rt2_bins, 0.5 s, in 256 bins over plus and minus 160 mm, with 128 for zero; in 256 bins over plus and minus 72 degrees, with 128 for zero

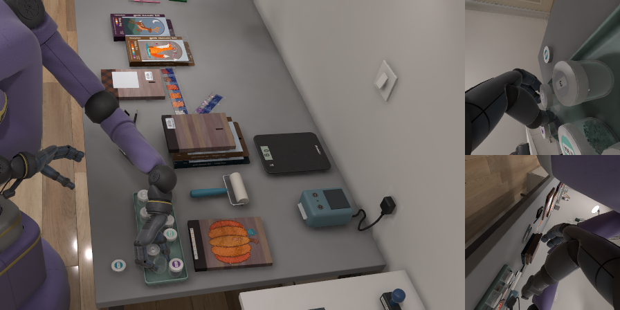R 326 153 106, 77 49 -41, -54 84 1, 83, tips 17 -11 104, 26 92 107, 7 92 107. L 638 105 31, 69 -17 -70, 21 98 -2, 26, tips 17 -18 106, 26 -60 106, 7 -60 106. Camera 1030 -524 1144, -28 67 -69, 84 51 15

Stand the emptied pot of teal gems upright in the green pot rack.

0 128 128 128 128 128 128 0 128 128 128 128 128 128 128 128 128 128 130 132 128 128 128 136 127 134 128 128 120 128 128 122 128
